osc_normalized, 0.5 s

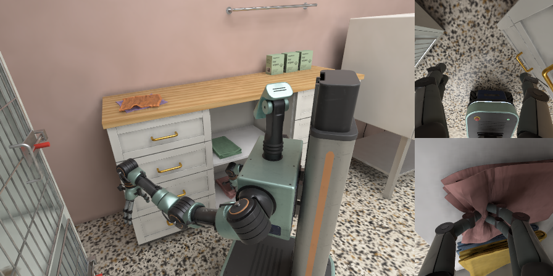R 383 -587 146, 1 -30 -95, 69 -68 23, 5, tips 0 -12 144, 12 11 147, -12 9 146. L 639 92 470, 0 0 -100, 0 -100 0, 126, tips 0 75 145, 12 -74 147, -12 -74 147. Camera -54 730 1249, 39 -81 -44, -91 -40 -7

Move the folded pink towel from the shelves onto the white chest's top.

[-0.013, 0.009, 0.038, -0.036, -0.040, 0.006, 1.00, 0.000, 0.000, 0.000, 0.000, 0.000, 0.000, 0.000, 0.000, 0.000, 0.000, 0.000, 0.000, 0.000, 0.000, 0.000, -1.00, 0.000, 0.000, 0.000, 0.000, 0.000, 0.000, 0.000, 0.000, 0.000]
